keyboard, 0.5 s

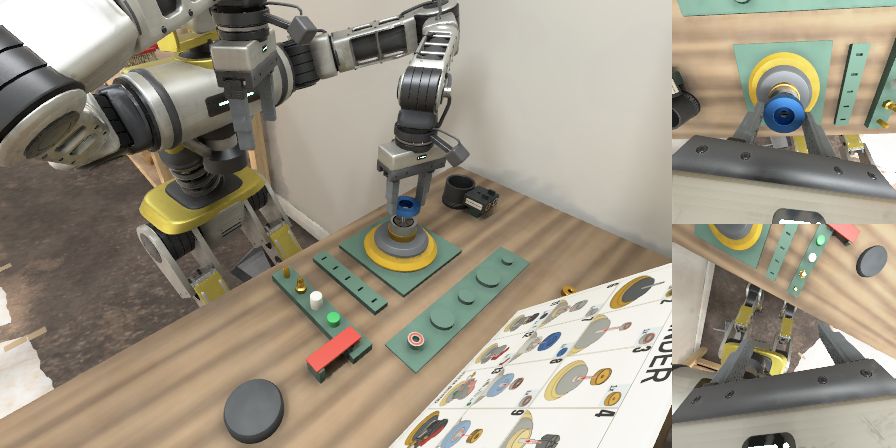R -118 218 505, 0 100 0, -16 0 -99, 92. L 126 388 543, 0 100 0, -90 0 -43, 53. Base. Camera 1289, -1 63 78, 100 1 0

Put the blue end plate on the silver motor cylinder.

L> f21 w2 x3
